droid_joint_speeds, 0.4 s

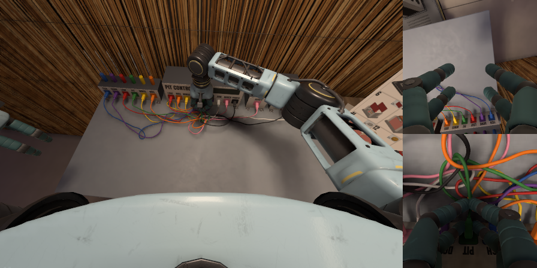R joints 70 10 -78 74 67 -91 -24, 505 -1 39, 3 -1 -100, 7 100 0, 0, tips 18 -5 130, 19 4 131, -19 9 130, -19 -12 131. L joints 79 118 -64 135 106 -98 -89, 261 419 212, 0 0 -100, 30 95 0, 40, tips 19 28 131, 19 -28 131, -19 -29 131, -19 28 131. Torso joints 713. Base. Head 0 63. Camera 115 2 542, 45 0 -89, 0 -100 0

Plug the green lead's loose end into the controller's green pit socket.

[0.03, 0.01, 0.02, 0.04, 0.02, -0.04, 0.02, 0.71, 0.000, -0.145, 0.077, 0.000, 0.173, 0.134, 0.000, 0.166, 0.128, 0.000, -0.158, 0.124, 0.00, 0.01, 0.00, 0.01, 0.00, 0.00, 0.00, 0.64, 0.000, 0.000, 0.000, 0.000, 0.000, 0.000, 0.000, 0.000, 0.000, 0.000, 0.000, 0.000, 0.000, 0.000, 0.000, 0.000, 0.00, 0.00]
